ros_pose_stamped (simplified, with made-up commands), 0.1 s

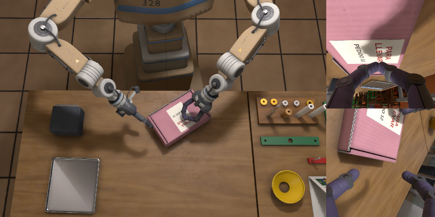R 546 -158 932, 42 53 -73, 60 44 67, 69, tips 0 -43 146, 0 43 147. L 543 9 906, 24 -52 -82, 91 41 0, 0, tips 0 2 144, 0 -8 146. Base. Camera 870 -143 2103, -30 5 -95, 16 99 0
right_pose: {position: {x: 0.5456, y: -0.1579, z: 0.9320}, orientation: {x: 0.391, y: 0.845, z: 0.355, w: 0.085}}
right_gripper: {position: 0.0690}
right_thumb: {thumb_x: 0.0000, thumb_y: -0.0430, thumb_z: 0.1463}
right_index: {index_x: 0.0000, index_y: 0.0426, index_z: 0.1466}
left_pose: {position: {x: 0.5426, y: 0.0089, z: 0.9062}, orientation: {x: 0.519, y: 0.800, z: -0.163, w: 0.254}}
left_gripper: {position: 0.0000}
left_thumb: {thumb_x: 0.0000, thumb_y: 0.0020, thumb_z: 0.1436}
left_index: {index_x: 0.0000, index_y: -0.0075, index_z: 0.1457}
base: {forward: 0.0000, left: 0.0000, turn_left: 0.000}

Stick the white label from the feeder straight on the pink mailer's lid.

right_pose: {position: {x: 0.5824, y: -0.1940, z: 0.9339}, orientation: {x: 0.398, y: 0.844, z: 0.335, w: 0.135}}
right_gripper: {position: 0.0688}
right_thumb: {thumb_x: 0.0000, thumb_y: -0.0432, thumb_z: 0.1463}
right_index: {index_x: 0.0000, index_y: 0.0428, index_z: 0.1465}
left_pose: {position: {x: 0.5431, y: 0.0091, z: 0.9057}, orientation: {x: 0.519, y: 0.799, z: -0.164, w: 0.253}}
left_thumb: {thumb_x: 0.0000, thumb_y: -0.0060, thumb_z: 0.1387}
left_index: {index_x: 0.0000, index_y: 0.0120, index_z: 0.1357}
